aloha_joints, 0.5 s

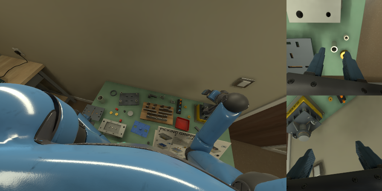R joints 10 10 140 0 -112 16, 500 -290 385, 61 -10 -79, 38 91 18, 94. L joints 66 -9 109 0 -100 13, 201 491 86, 0 0 -100, -98 18 0, 42. Torso joints 841. Base. Camera 96 18 902, 51 14 -85, 27 -96 0
[1.160, -0.153, 1.899, 0.003, -1.745, 0.230, 0.45, 0.177, 0.173, 2.447, 0.004, -1.957, 0.287, 1.00, 0.841, 0.000, 0.000, 0.000]

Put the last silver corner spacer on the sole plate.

[1.162, -0.154, 1.858, 0.004, -1.702, 0.232, 0.45, 0.175, 0.174, 2.446, 0.003, -1.957, 0.287, 1.00, 0.841, 0.000, 0.000, 0.000]
